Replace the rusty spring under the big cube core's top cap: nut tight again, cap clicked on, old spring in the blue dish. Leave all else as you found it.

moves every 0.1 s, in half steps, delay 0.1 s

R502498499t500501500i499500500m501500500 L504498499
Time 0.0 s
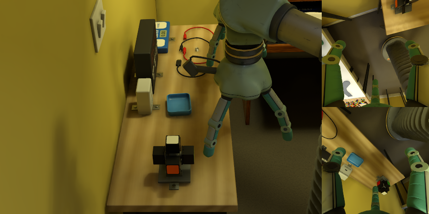C537 R536660522500600500522500402142t500418647i571541647m429541647e555617587 L527637415500600500478500598142t500582647i571459647m429459647e583587373

R498498492t500509500i492496500m508496500 L511498487
R492502484500502500500t500512500i490494500m510494500 L524498467
R478506464500504500500t500511500i491494500m509494500 L537498445
R463510444500508500500t500507499i491495499m509495499 L547498428
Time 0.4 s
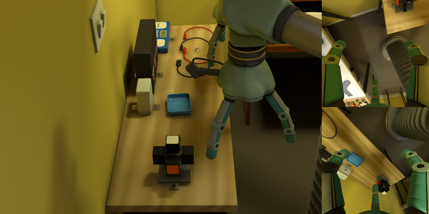C537 R535661521500600500521500402127t500429647i562536647m438536647e554617587 L529637412500600500478500598142t500582647i571459647m429459647e585587371

R449514422500510500500t500506500i491495500m509495500 L549498425
R439516406500512500500t500505500i491495500m509495500 L545498433
R430520398501512502500t500506500i490494500m510494500 L533498452
R427520395501514502500t500507500i491495500m509495500
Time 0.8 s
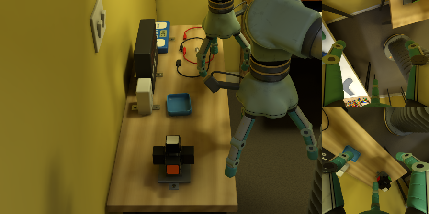C537 R527663509501600500516500401105t500436647i551530647m449530647e548619576 L536637401500600500478500598142t500582647i571459647m429459647e593588363

R425522393501514502500t500508500i496498500m504498500
R425520393499514502500t500508500i497498500m503498500
R425522393499514502500t500501500i499499500m501499500
R425522393499514502500t500509500i482489497m518489497
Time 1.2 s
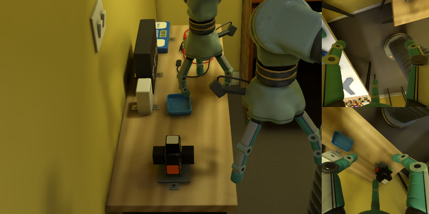C537 R514667492501600500508500400089t500446647i545526647m455526647e541620558 L537637399500600500479500598142t500582647i571459647m429459647e595588360

R427522395501514502500t500501500i499499500m501499500
R430520398501512502500t500503500
R437518409501512502500
R445514421499510502500
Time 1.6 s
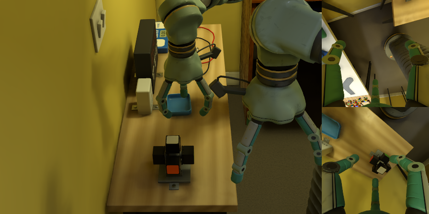C537 R502671475501600501501501400081t500449647i541524647m459524647e537620538 L537637399500600500478500598142t500582647i571459647m429459647e596588360

R458510441499508502500
R471506460499506502500
R484502477
R493500489
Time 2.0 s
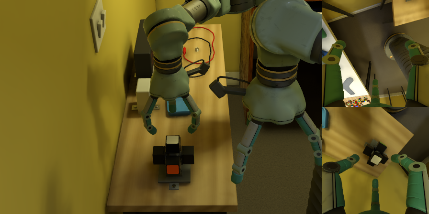C537 R495673465500600500496500400084t500450647i543525647m457525647e538620522 L537637399500600500478500598142t500582647i571459647m429459647e596588360

hold
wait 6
R503496503 L503496503
R505494505 L503494505
hold
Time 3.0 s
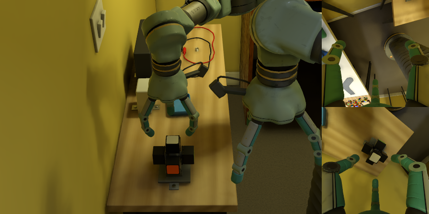C537 R494673464500600500496500400084t500450647i543525647m457525647e538620519 L537637399500600500478500598142t500582647i571459647m429459647e596588360

hold
L503496503
hold
R503498503
hold
R503502503t500507500i494497500m506497500
R503510503t500512500i490494500m510494500
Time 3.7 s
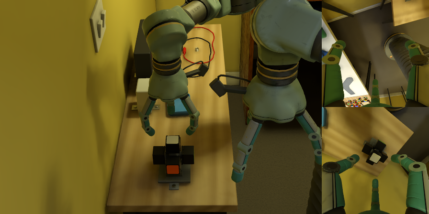C537 R494673464500600500496500400084t500450647i543525647m457525647e538619520 L537637399500600500478500598142t500582647i571459647m429459647e596587360

R503524505t500512500i490494500m510494500
R504540507500502500500t500503499i497498499m503498499
R504552507t500510498i487493497m513493497
R504556507500502500500t500501500i499499500m501500500
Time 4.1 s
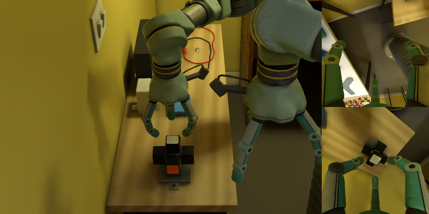C537 R495676464500600500496500400062t500461647i534519647m466519647e538622520 L537637399500600500478500598142t500582647i571459647m429459647e596587360

R503554505t500510498i489494497m511494497
R503546505t500499501i502501501m498501501
R503536503t500499501
R503524503
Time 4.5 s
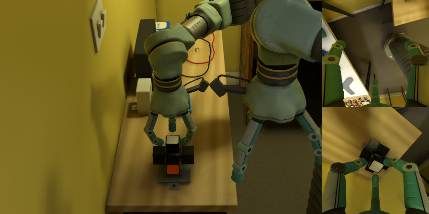C537 R495685465500600500495500400045t500468645i526515645m474515645e539627521 L537637399500600500478500598142t500582647i571459647m429459647e596587360

R502514501
hold
hold
hold
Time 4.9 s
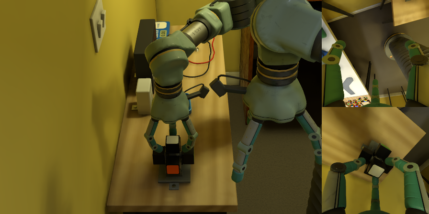C537 R495689465500600500495500400053t500465647i530517646m470517646e539629520 L537637399500600500478500598142t500582647i571459647m429459647e596587360

R503498503t500507500i495497500m505497500
Rt500512500i490494500m510494500
Rt500513500i490494500m510494500
Rt500506500i491495500m509495500
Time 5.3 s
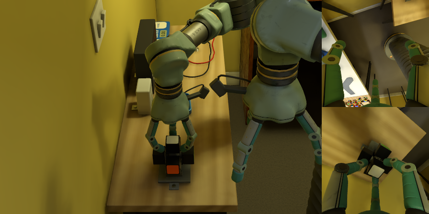C537 R495689465500600500495500400038t500474647i524514647m476514647e539630520 L537637399500600500478500598142t500582647i571459647m429459647e596587360

Rt500501499i498499499m502499499
Rt500508496i488494494m511494494
Rt500517491i477488487m522488487
Rt500522489i470484482m529484482
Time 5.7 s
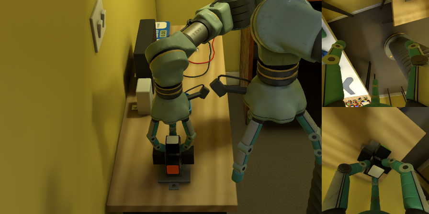C537 R495689465500600500495500400031t500479646i522512646m478512646e539630520 L537637399500600500478500598142t500582647i571459647m429459647e596587360

R503496503
Rt500519490
hold
Rm528486483
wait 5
R502494501
hold
hold
R502490501
R502486501
R503482503
R503478503
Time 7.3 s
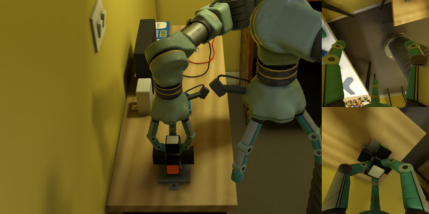C537 R495689465500600501495501400029t500481645i522512646m479511646e539630520 L537637399500600500478500598142t500582647i571459647m429459647e596587360

R503478503
R505490503
Ri471486482m528487483
hold
